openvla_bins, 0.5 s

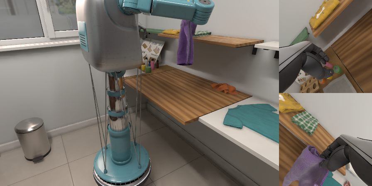R 307 -451 1092, 10 89 45, 86 -31 41, 3, tips 10 29 124, 21 46 124, 4 49 126. L 19 -478 1528, 2 91 41, -87 22 -44, 29, tips 15 -25 124, 21 -69 125, 4 -69 125. Base. Camera 1328, -2 -91 -41

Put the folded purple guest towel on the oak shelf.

128 128 128 128 128 128 0 128 128 128 128 128 128 128 128 128 128 128 128 128 128 128 77 128 128 128 128 128 128 128 128 128 150 128 128
